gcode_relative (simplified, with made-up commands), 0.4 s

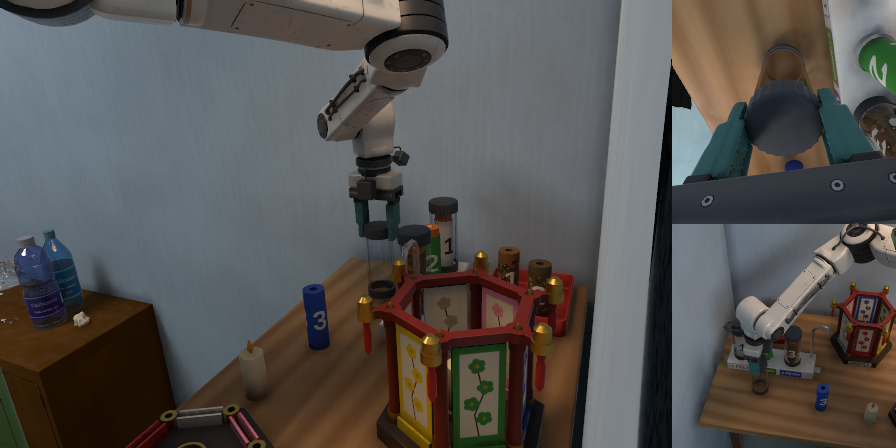R 488 535 144, 1 0 -100, 96 -28 1, 56. Base. Camera 701 -395 490, -29 90 -32, 96 28 -9

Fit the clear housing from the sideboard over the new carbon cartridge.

G91 G1 X3.2 Y-0.9 Z79.8 A0.0 B0.0 C0.0 S45.7
